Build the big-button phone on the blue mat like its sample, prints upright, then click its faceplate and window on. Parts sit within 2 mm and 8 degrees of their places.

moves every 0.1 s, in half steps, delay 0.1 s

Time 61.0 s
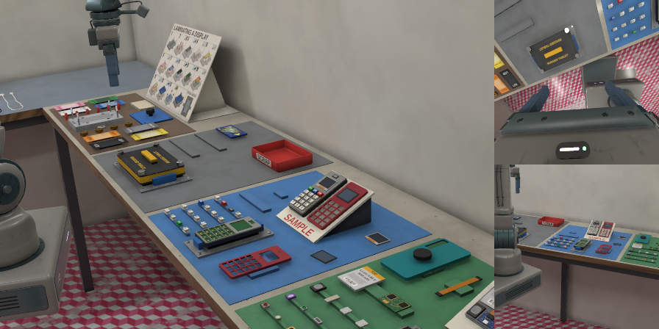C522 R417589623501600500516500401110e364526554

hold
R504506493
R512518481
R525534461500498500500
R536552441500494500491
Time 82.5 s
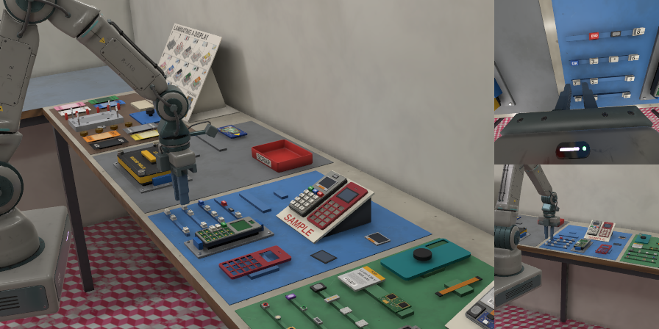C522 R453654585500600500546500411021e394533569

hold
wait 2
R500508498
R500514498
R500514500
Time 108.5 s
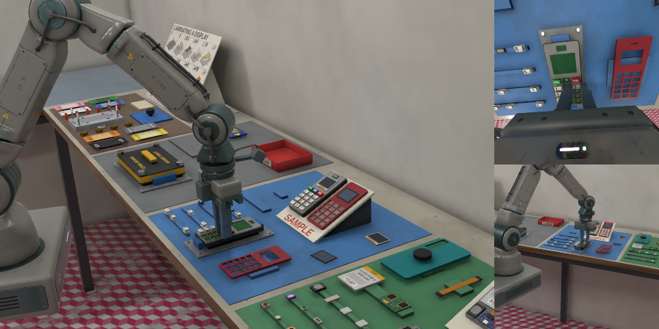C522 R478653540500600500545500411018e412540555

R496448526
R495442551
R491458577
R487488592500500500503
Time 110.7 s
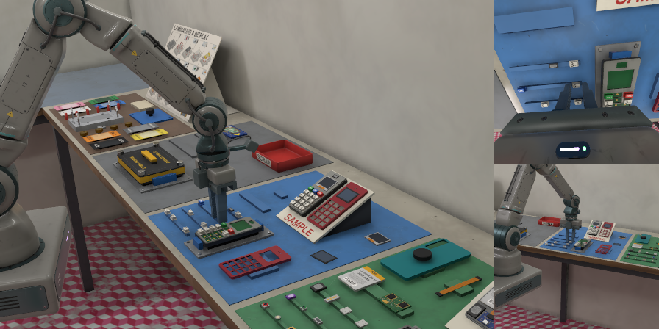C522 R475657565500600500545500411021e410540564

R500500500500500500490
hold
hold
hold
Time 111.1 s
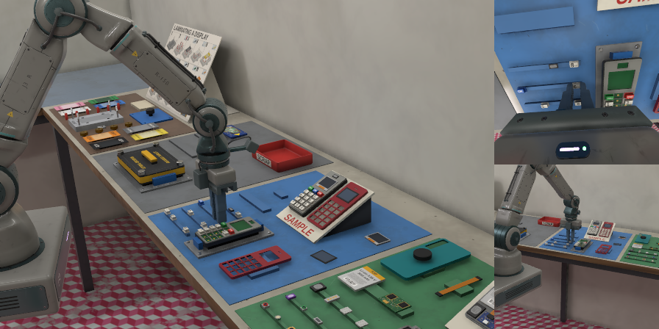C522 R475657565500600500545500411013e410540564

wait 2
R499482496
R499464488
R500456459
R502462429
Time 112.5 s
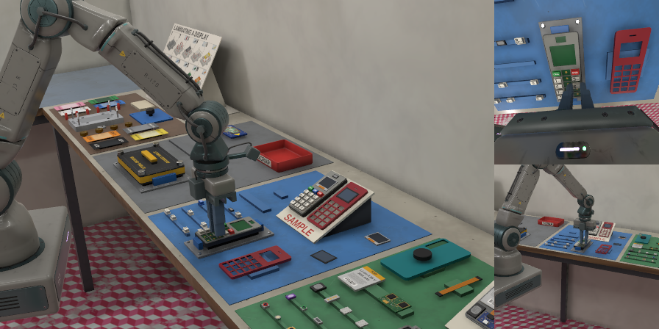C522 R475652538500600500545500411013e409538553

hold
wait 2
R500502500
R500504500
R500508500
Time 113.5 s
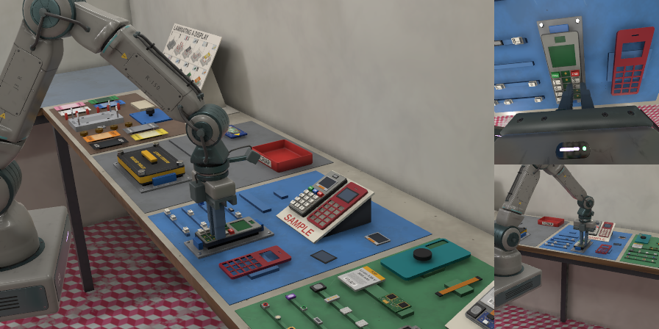C522 R476653539500600500545500411013e410539553

hold
hold
hold
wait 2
R498486500
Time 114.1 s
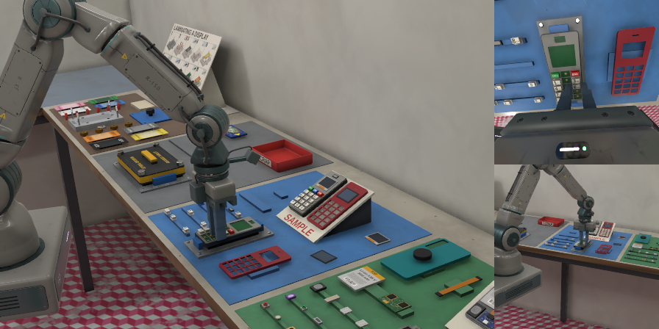C522 R476653539500600500545500411018e410539553

R495472505
R478458520
R459456535
R443470550
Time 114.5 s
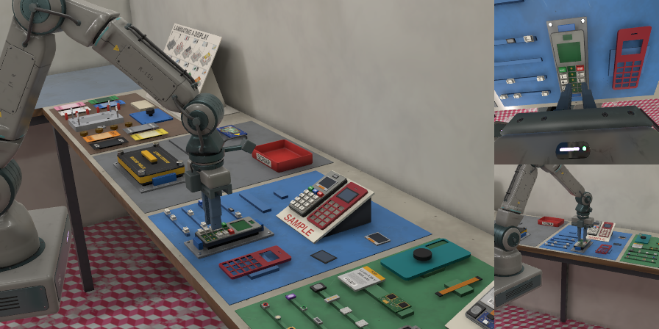C522 R472647541500600500545500411018e405536554

R436492558500500500503
R441514552
R453528541
R471538524
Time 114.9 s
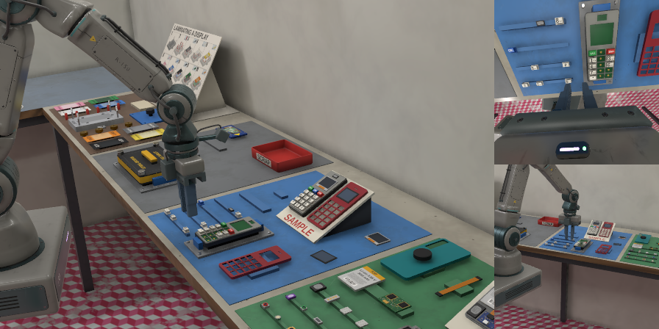C522 R458647554500600499545499411021e393531556

R485538512
R493530506
R497518503
R500508500
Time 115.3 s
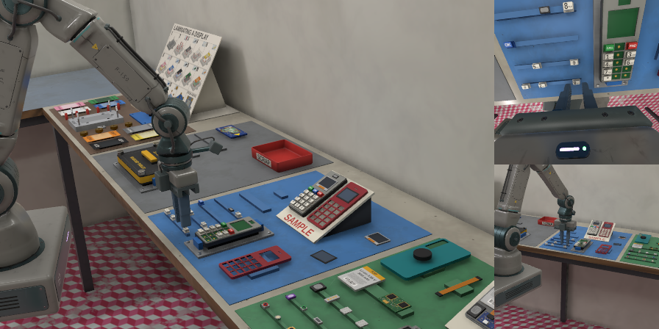C522 R456654555500600499545499411021e395532557

hold
R500500500
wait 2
R500508500
R500514500
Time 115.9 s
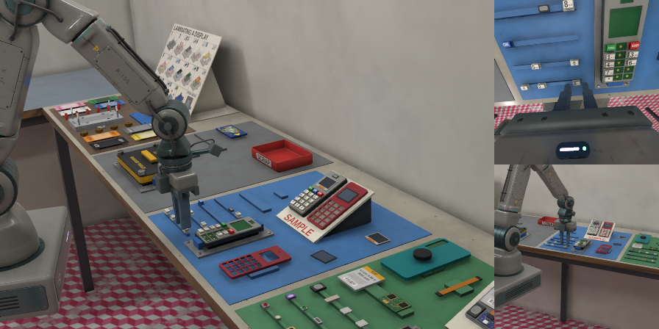C522 R456655555500600500545500411021e396533557

R500514500
R500510500
hold
hold
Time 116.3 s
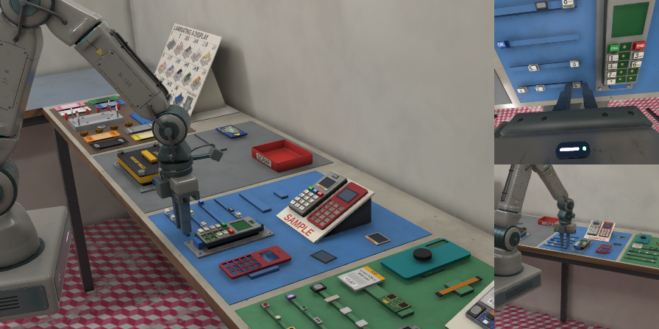C522 R456657556500600500545500411021e398533558

R500500498500498500490
hold
R500500500500500500500
hold
hold
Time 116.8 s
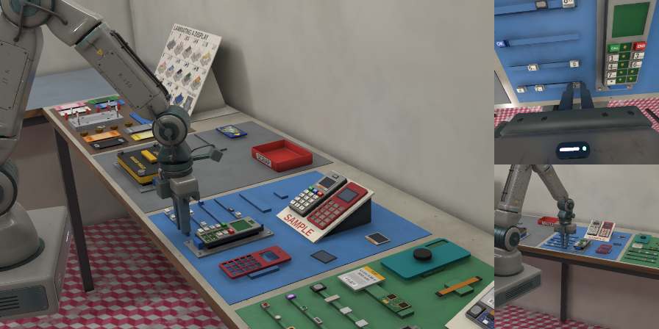C522 R456657555500600500546500411013e398533558

hold
R503484497
R508470490
R526464471
R543468452
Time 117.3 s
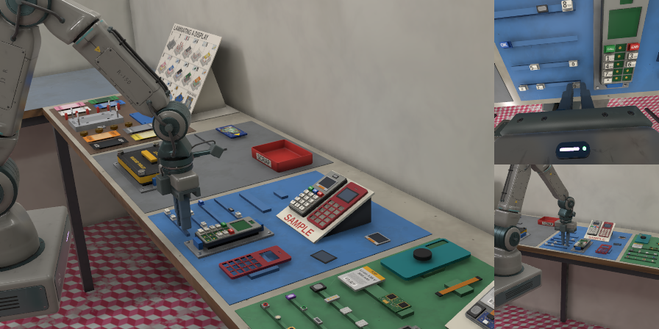C522 R457654555500600500546499411013e396532557

R553480441
R551494441e538516494
R543504450
R534508462
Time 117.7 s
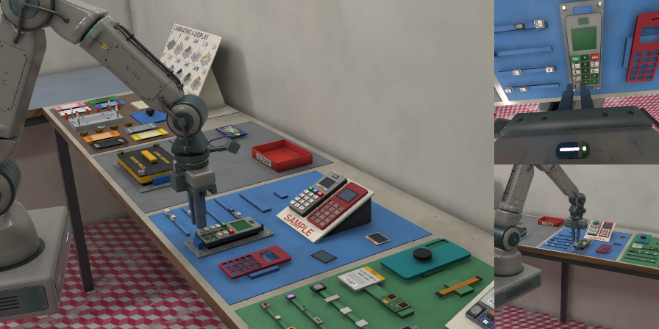C522 R467649543500600500546500411013e401534554

R521510476
R512510489
R503506495
R500502498
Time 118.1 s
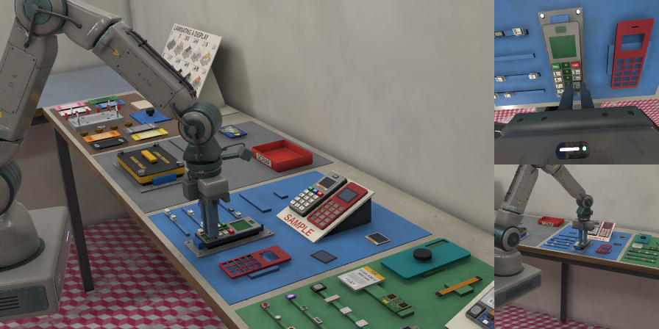C522 R473651537500600500546500411013e407537553

hold
hold
hold
R500502500
R500506500
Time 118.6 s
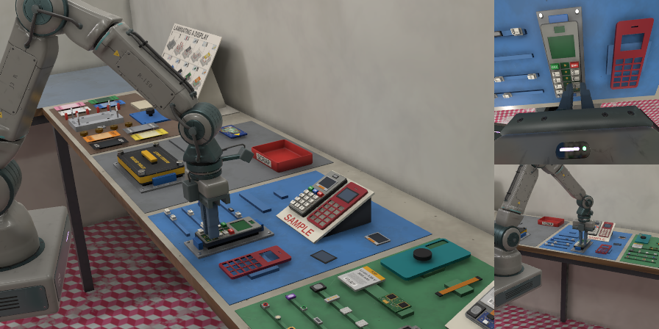C522 R472652537500600500546500411013e407537553

R500508500
R500506500
R500504500
hold
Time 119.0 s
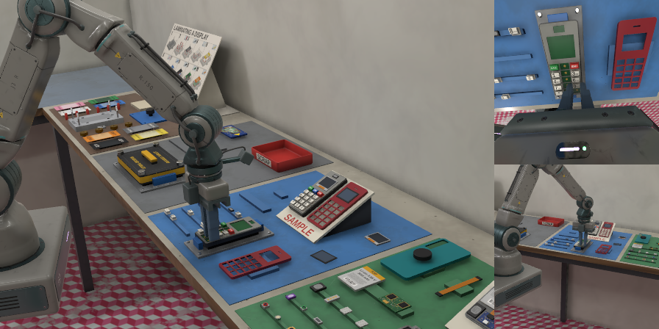C522 R472653537500600500546500411013e408538553

hold
R500502500500500500505
hold
hold
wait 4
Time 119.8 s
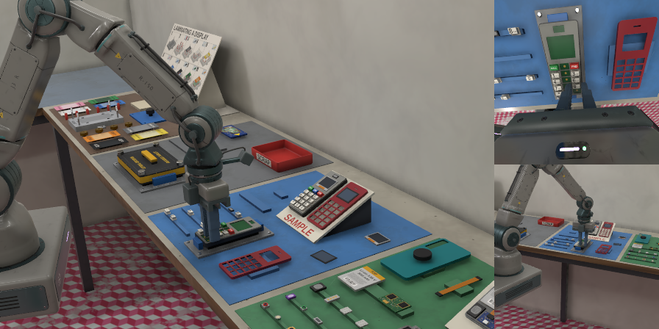C522 R472653537500600500546500411018e408538553

hold
R499482502
R496462507
R486440524
R470432545
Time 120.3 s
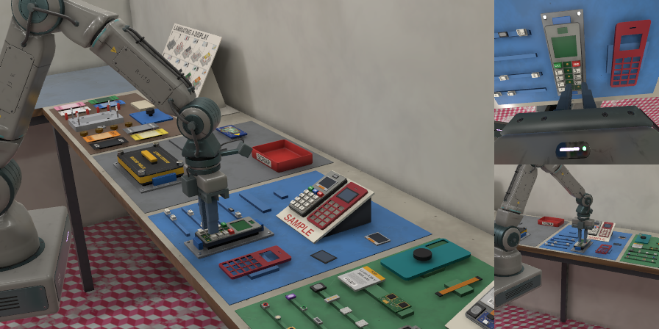C522 R472648538500600500546500411018e405536553

R453448568
R445472582
R440490590
R439498592500500502503
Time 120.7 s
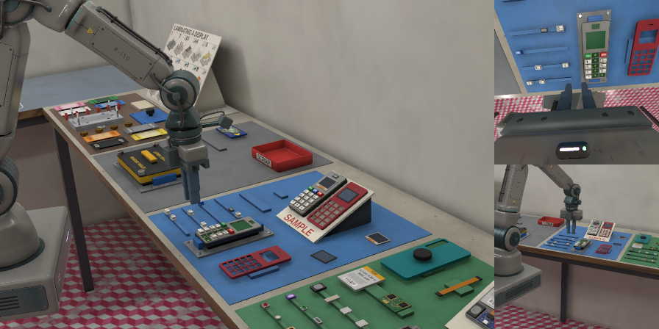C522 R460638556501600499546499411018e388530556

R439504592
R440514590
R449532575
R461550557502502500500
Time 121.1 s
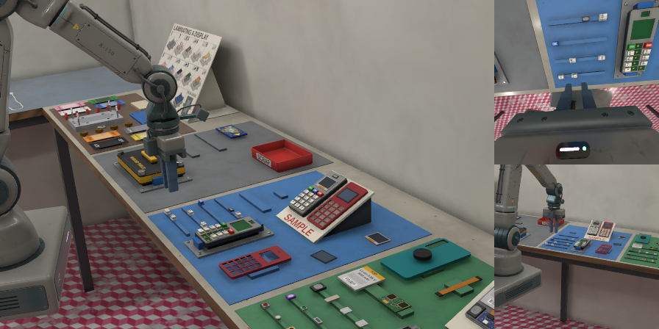C522 R449640573500600499546499411018e382528557

R476558535
R488554518
R496538507500500500500
R499524502
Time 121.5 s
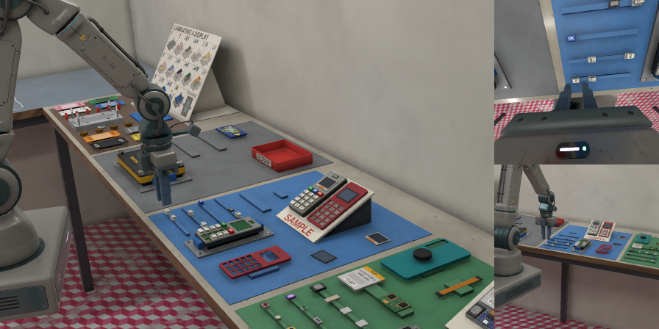C522 R444652580500600500545500411021e386530561

R500512500
hold
hold
hold
hold
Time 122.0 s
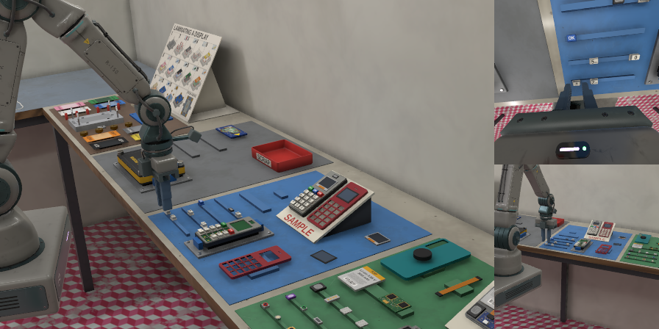C522 R444654580500600500545500411021e388530563

R500508498
R500514498
R500514500
R500510500
hold
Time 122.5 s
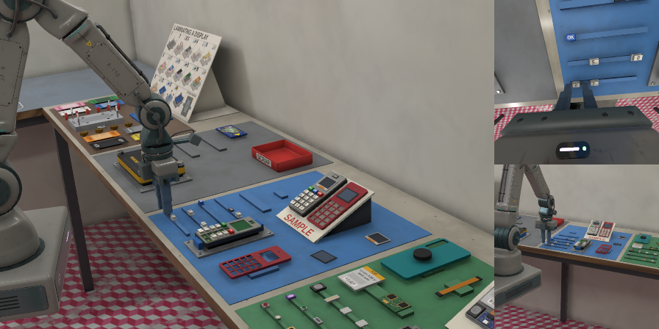C522 R444656580500600500545500411021e390531563

hold
R500500500500500500490
hold
hold
